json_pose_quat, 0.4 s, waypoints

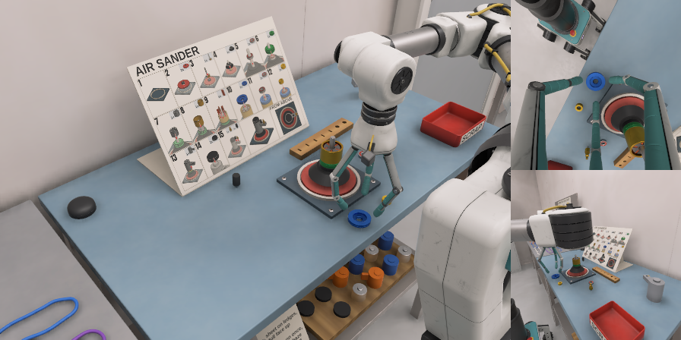R 319 -133 53, 0 0 -100, 100 1 0, 60, tips 0 -37 200, 32 18 200, -31 18 199. Base. Camera -90 494 705, 60 -51 -62, -65 -76 -1
{"arm": {"position": [0.319, -0.133, 0.053], "rotation": [0.002, 0.703, 0.711, 0.001], "gripper": 0.060, "thumb": [0.000, -0.037, 0.200], "index": [0.032, 0.018, 0.200], "middle": [-0.031, 0.018, 0.199]}, "base": [0.000, 0.000, 0.000]}

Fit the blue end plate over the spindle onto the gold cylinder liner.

{"arm": {"position": [0.318, -0.131, 0.023], "rotation": [0.000, 0.704, 0.710, 0.000], "middle": [-0.032, 0.018, 0.199]}}
